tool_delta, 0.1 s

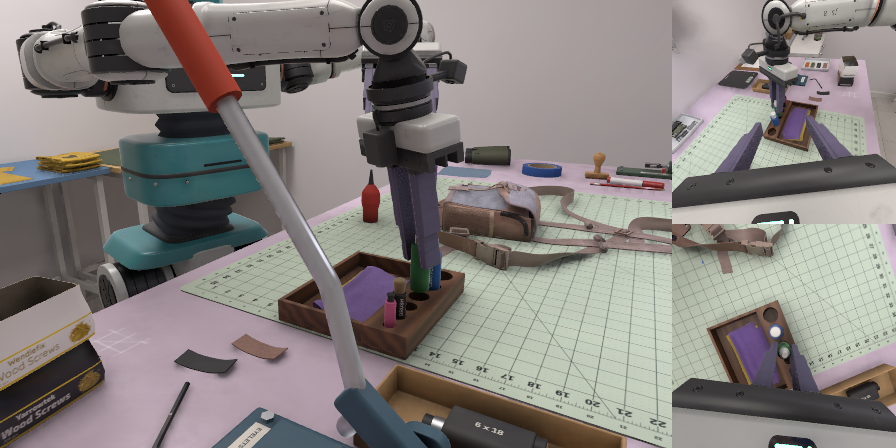R 102 203 544, 18 98 10, 47 0 -88, 22. L 95 61 730, -9 57 -81, -99 0 11, 80. Base. Camera 291, 0 30 96, 100 0 0

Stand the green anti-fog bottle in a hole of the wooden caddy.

R500500501500500500478 L500500500
